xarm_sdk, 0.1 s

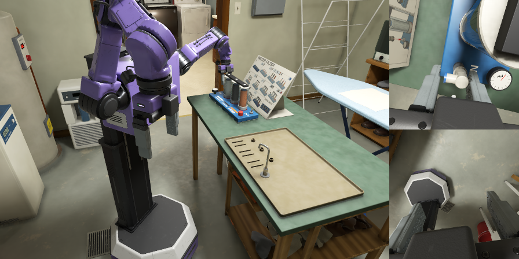R 416 -383 416, 0 0 -100, 0 -100 0, 94. L 99 795 105, 15 -12 -98, -62 -78 0, 40. Base. Camera 724 -768 736, -42 75 -51, 87 49 -1
right.set_servo_cartesian([416.5, -382.8, 415.6, 179.9, 0.2, 0.1])
right.set_gripper_position(850)
left.set_servo_cartesian([99.2, 794.7, 105.4, -179.8, -10.9, -38.7])
left.set_gripper_position(364)
base.move(0.0, 0.0, 0.0)

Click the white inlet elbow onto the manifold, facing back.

right.set_servo_cartesian([416.5, -382.5, 415.6, 179.9, 0.2, 0.1])
left.set_servo_cartesian([98.9, 795.9, 101.1, -180.1, -11.3, -39.1])
left.set_gripper_position(10)
base.move(-0.2, 0.0, 0.0)
